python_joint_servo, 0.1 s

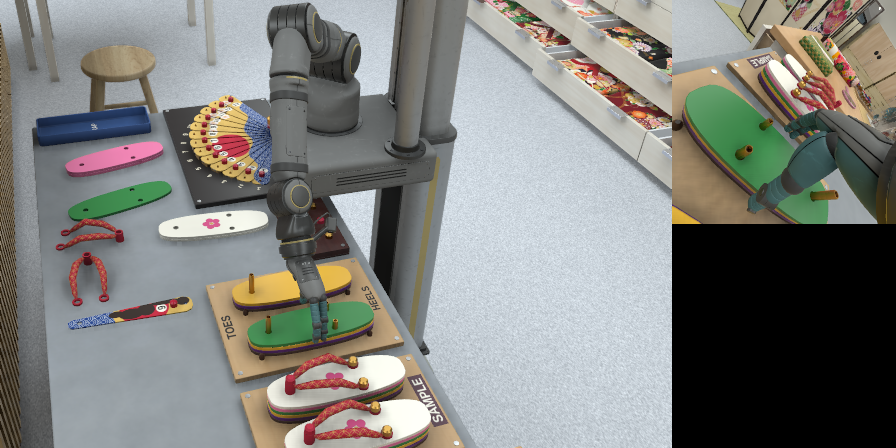R joints -50 51 17 90 39 10 -71, 249 508 40, 1 1 -100, -2 100 1, 81, tips 12 -11 103, 17 89 104, 3 89 106. Torso joints 588. Base. Camera 558 1450 984, -28 -75 -60, -95 31 5
arm.servo_j([-0.872, 0.890, 0.298, 1.572, 0.682, 0.180, -1.243])
arm.gripper.move(0.081)
arm.move_thumb(0.012, -0.011, 0.103)
arm.move_index(0.017, 0.089, 0.104)
arm.move_middle(0.003, 0.089, 0.106)
torso.move(0.588)
base.move(0.000, 0.000, 0.000)

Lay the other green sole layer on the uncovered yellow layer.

arm.servo_j([-0.925, 0.758, 0.210, 1.622, 0.740, 0.268, -1.231])
arm.move_thumb(0.012, -0.012, 0.103)
arm.move_index(0.018, 0.090, 0.104)
arm.move_middle(0.003, 0.090, 0.106)
